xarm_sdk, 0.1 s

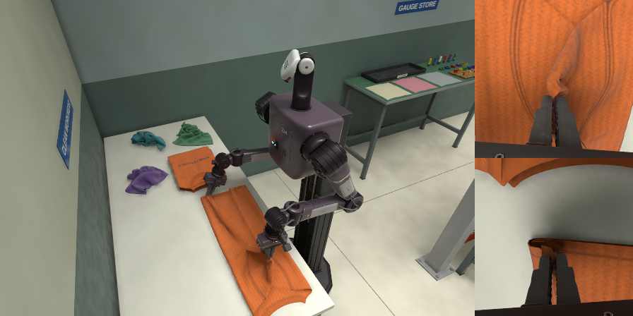R 388 -258 842, 43 0 -90, -90 0 -43, 5. L 295 240 899, 10 0 -100, 100 0 10, 3. Base. Camera 660 861 1921, -29 -75 -60, -92 39 -3
right.set_servo_cartesian([388.1, -258.5, 842.1, -154.6, 0.0, -90.0])
right.set_gripper_position(37)
left.set_servo_cartesian([294.8, 240.4, 899.0, 174.5, 0.1, 89.7])
left.set_gripper_position(25)
base.move(0.0, 0.0, 0.0)

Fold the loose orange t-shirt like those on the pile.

right.set_servo_cartesian([380.9, -258.6, 835.4, -152.6, -0.1, -90.0])
right.set_gripper_position(51)
left.set_servo_cartesian([275.1, 240.6, 871.9, 177.4, 0.0, 89.7])
left.set_gripper_position(0)
base.move(0.0, 0.1, 0.0)
